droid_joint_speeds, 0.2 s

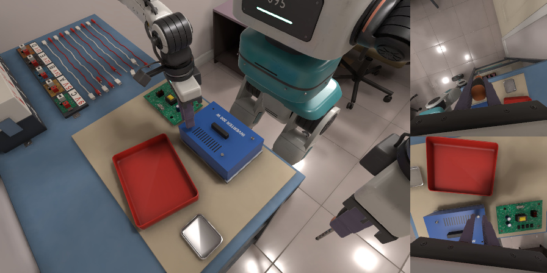R joints 100 24 -96 107 98 -85 100, 394 -53 109, 0 0 -100, -29 -96 0, 21. L joints 142 64 -125 102 114 -99 114, 406 362 253, 0 0 -100, 98 -18 0, 29. Torso joints 318. Base. Camera 615 302 614, -35 -45 -82, -74 67 -5

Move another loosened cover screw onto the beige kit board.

[-0.03, 0.00, -0.02, 0.00, -0.03, 0.02, 0.11, 0.84, 0.00, 0.00, 0.00, 0.00, 0.00, 0.00, 0.00, 1.00, 0.000, 0.000, 0.000, 0.00]
